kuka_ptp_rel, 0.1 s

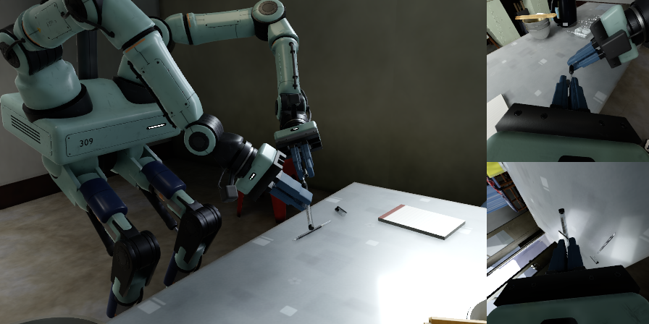R joints -6 60 0 89 148 25 100, 517 22 110, 64 49 -59, -64 -8 -77, 8. L joints 40 58 37 100 -79 -20 157, 470 100 139, 62 -65 -44, -78 -56 -27, 9. Torso joints 141. Camera 965 -635 419, -64 71 -28, 75 66 -5

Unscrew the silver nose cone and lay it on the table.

R: PTP_REL {A1 0.04, A2 0.01, A3 0.03, A4 -0.02, A5 -0.06, A6 -0.01, A7 0.03}
R: GRIP(0.0)
L: PTP_REL {A1 -1.96, A2 0.17, A3 -1.96, A4 -1.35, A5 6.65, A6 0.28, A7 -1.98}
L: GRIP(0.0)
